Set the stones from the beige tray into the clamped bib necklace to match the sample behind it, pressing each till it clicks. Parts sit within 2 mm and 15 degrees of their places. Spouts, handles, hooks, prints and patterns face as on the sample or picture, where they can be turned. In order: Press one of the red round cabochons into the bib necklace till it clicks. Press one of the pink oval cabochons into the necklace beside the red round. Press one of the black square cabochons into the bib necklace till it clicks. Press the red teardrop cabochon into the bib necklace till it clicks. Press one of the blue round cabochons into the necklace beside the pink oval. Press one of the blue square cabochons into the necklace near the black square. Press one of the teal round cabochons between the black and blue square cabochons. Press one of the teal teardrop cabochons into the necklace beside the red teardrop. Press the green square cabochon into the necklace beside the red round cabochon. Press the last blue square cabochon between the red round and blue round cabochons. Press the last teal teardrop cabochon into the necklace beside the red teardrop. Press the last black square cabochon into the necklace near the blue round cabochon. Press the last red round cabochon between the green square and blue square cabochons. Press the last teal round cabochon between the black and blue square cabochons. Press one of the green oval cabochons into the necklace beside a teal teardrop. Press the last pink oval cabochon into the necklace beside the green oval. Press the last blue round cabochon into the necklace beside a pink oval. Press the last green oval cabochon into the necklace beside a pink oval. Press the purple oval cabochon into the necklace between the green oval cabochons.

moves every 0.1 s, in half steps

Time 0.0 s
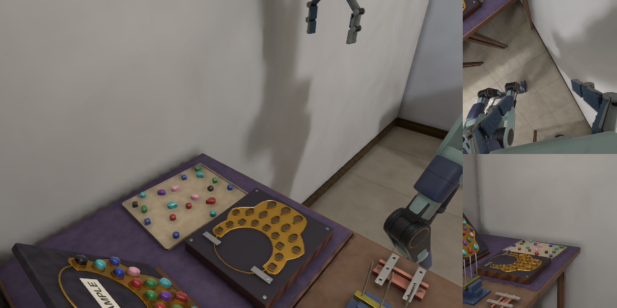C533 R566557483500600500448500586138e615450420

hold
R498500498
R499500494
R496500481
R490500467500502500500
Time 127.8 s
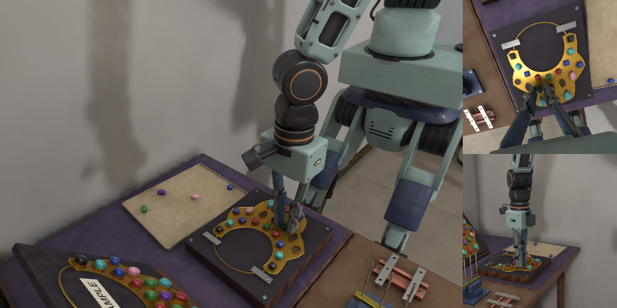C533 R523613363500600500427500569020e564466375

R500500500
R499496502
R497490501500502500500
R487484507500508500500
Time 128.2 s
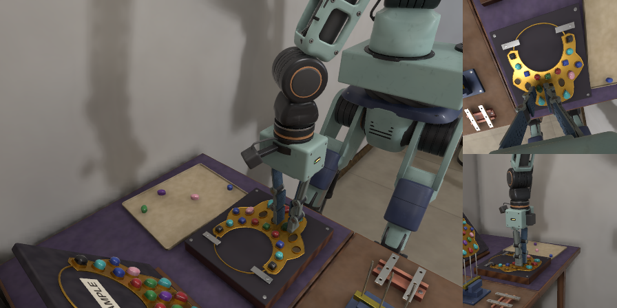C533 R523612363500600500428500569020e565466375

R473480517500516500500
R449482532500528500500
R425492545500542500500e469514504
R408500556500552500500
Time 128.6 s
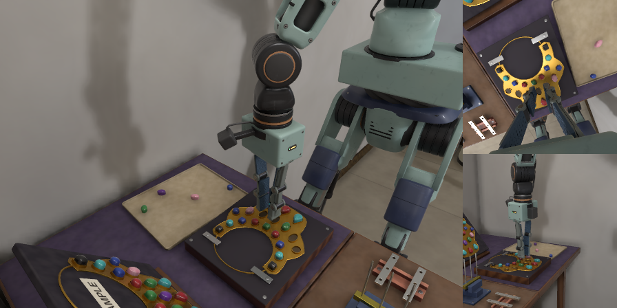C533 R512608370500600500443500582020e561466377

R404502559500556500500
R402504562500556500500
R403510560500554500500
R406518559502554501500
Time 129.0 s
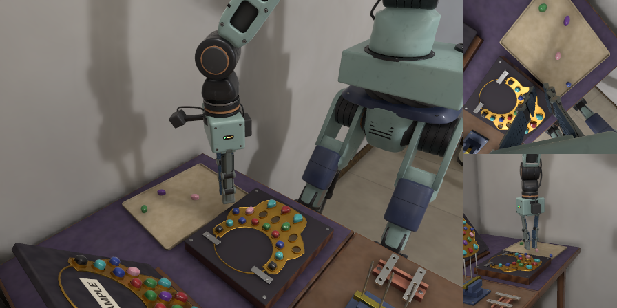C533 R494609381501600500477500597020e548473379

R407524558501554503500e443556506
R421524547499546502500e451552508
R444520534499532502500
R467514521499520502500
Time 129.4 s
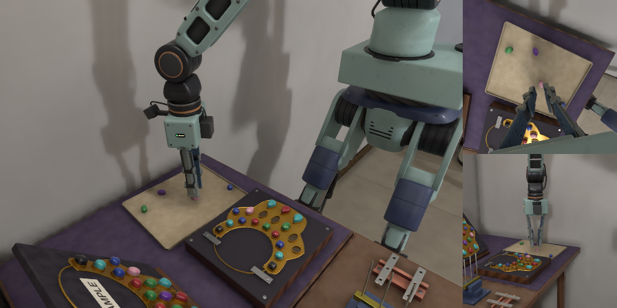C533 R475614393501600500515500599020e537484381

R486508509
hold
hold
hold
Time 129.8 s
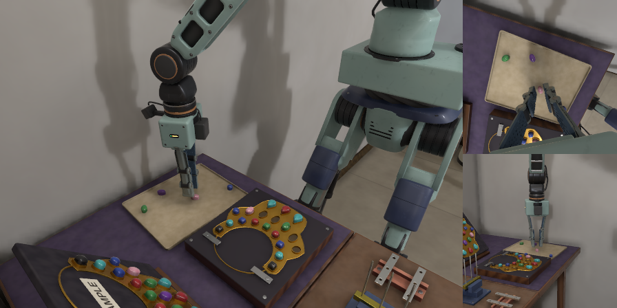C533 R473615394500600499519500598020e536486382

hold
R501506498
R501512498
R500518500
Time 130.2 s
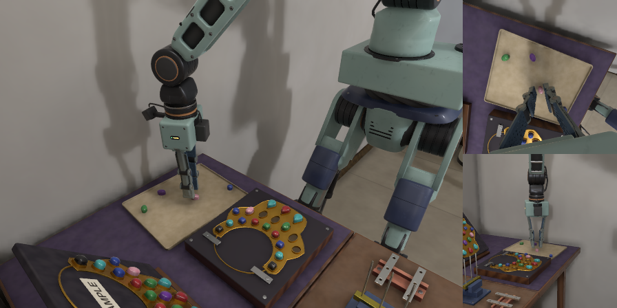C533 R473616394500600500519500598020e536486381

R500518500
R500514500
hold
hold
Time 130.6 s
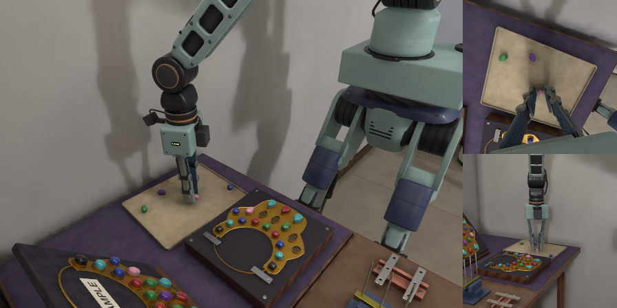C533 R473619394500600500519500598020e534488381

R500500500500500500487
hold
hold
hold
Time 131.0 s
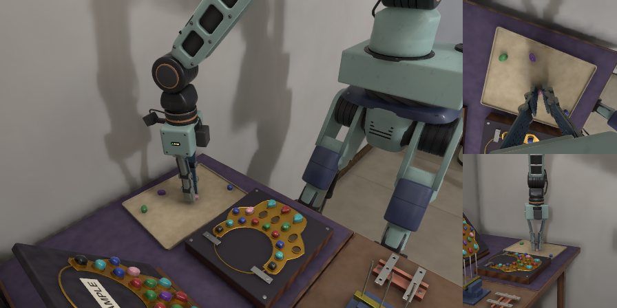C533 R473619394500600500519500598013e534488381

hold
hold
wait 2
R500492500
R504484497500498500500
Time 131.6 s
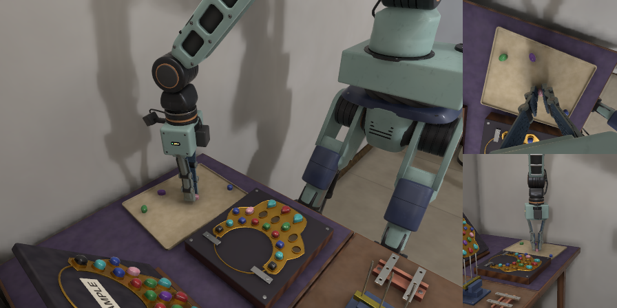C533 R473619394500600500519500598012e535488382

R514474489500492500500
R526466480502486501500
R546460463502474501500
R563462452501464498500
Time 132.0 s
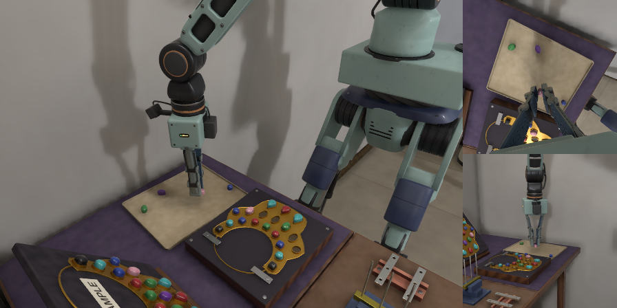C533 R479612390499600500507500600012e541480380

R578470441501456498500e561454482
R581478439501454498500e564460481
R582488437501454498500e558468483
R581496439501454498500e552474486
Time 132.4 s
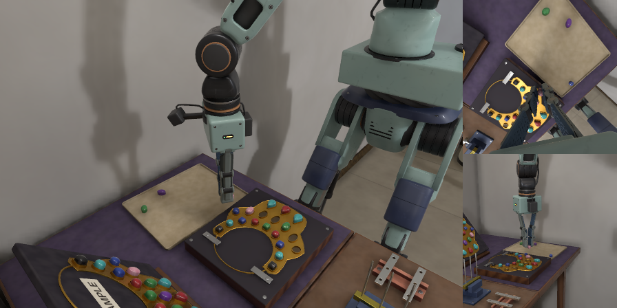C533 R496607376500600500474500597012e554471377

R581500439501454498500e548478489
R582500437498454499500e548480489
R581502439498454499500
R577504443499458497500
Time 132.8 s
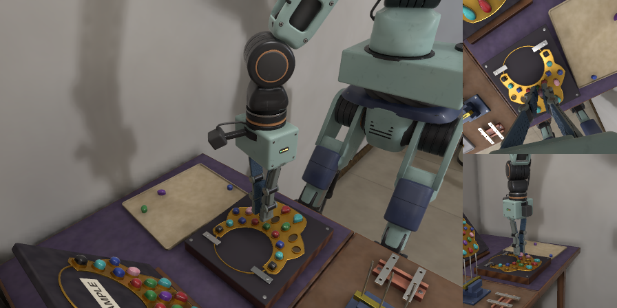C533 R514607363500600500442500582012e565466374

R561510453501466498500
R543516466500474500500
R526518480498486499500
R511516492498494499500
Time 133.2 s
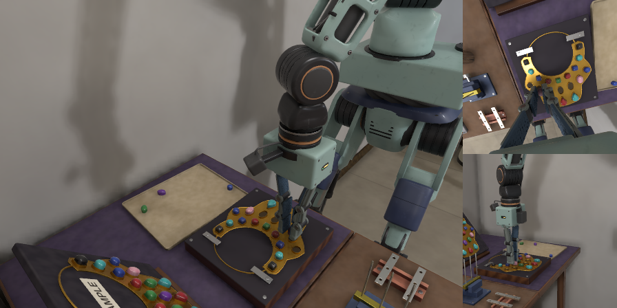C533 R524610355500600500427500569012e570467372

R501510498
R500506500
hold
hold
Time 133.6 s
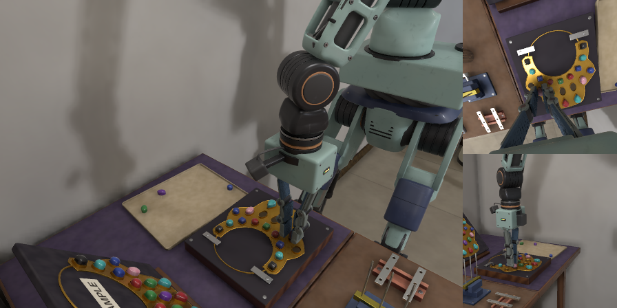C533 R524611355500600500427500568012e569468372

hold
R500504500
R500508500
R500512500500498500500
R500514500
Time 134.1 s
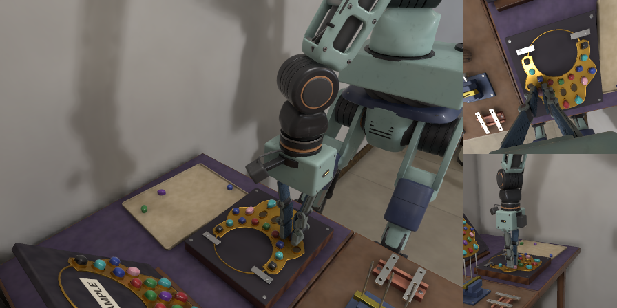C533 R524613355500600500426500568012e568469371

R500514500
R500522500
R500524500
R500526500
